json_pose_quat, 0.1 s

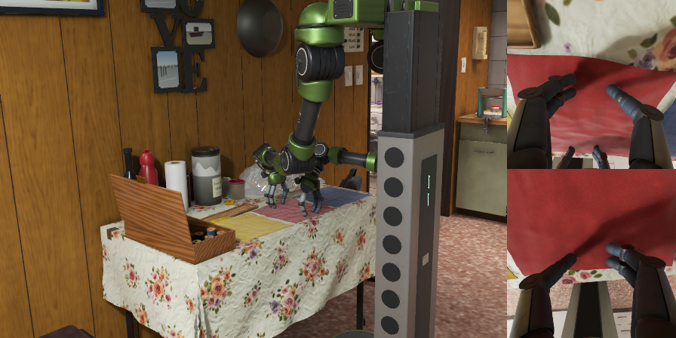R 338 -99 18, 0 0 -100, -11 -99 0, 43, tips 0 -31 145, 12 30 147, -12 30 147. L 519 -120 18, 0 0 -100, -10 -99 0, 44, tips 0 31 146, 12 -30 147, -12 -30 147. Base. Camera -782 1545 647, 64 -74 -22, -76 -65 -3
{"right": {"position": [0.338, -0.099, 0.018], "rotation": [0.000, -0.998, 0.056, 0.001], "gripper": 0.043, "thumb": [0.000, -0.031, 0.145], "index": [0.012, 0.030, 0.147], "middle": [-0.012, 0.030, 0.147]}, "left": {"position": [0.519, -0.120, 0.018], "rotation": [0.001, 0.999, -0.051, 0.001], "gripper": 0.044, "thumb": [0.000, 0.031, 0.146], "index": [0.012, -0.030, 0.147], "middle": [-0.012, -0.030, 0.147]}, "base": [0.000, 0.000, 0.000]}

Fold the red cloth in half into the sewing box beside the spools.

{"right": {"position": [0.337, -0.099, 0.015]}, "left": {"position": [0.518, -0.120, 0.013]}}
